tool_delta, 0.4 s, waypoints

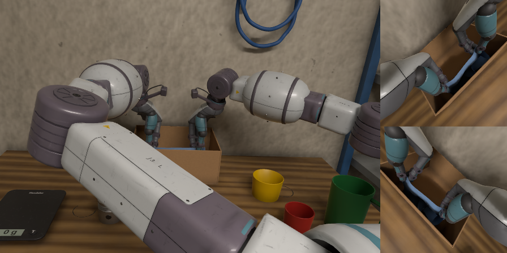R 60 455 991, 2 95 -30, -39 28 88, 0, tips 23 51 151, 30 71 154, 6 67 153. L -103 452 971, 4 95 -31, -23 -29 -93, 0, tips 22 -45 155, 31 -64 155, 6 -65 156. Camera 1447, 2 35 93, 100 -7 0

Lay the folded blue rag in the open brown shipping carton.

R480560525492497500500t500508498i500491497m500500499 L479437524508497500501t502479494i498513495m500507497
